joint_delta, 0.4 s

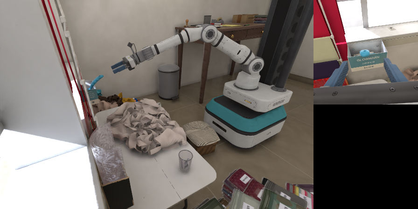R joints 20 53 57 -80 -13 -104, 931 -266 330, 95 -11 -31, -12 -99 0, 76. Torso joints 12. Camera 1116 664 611, -38 -78 -50, -89 46 -3

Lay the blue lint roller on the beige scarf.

R486596379691512325486
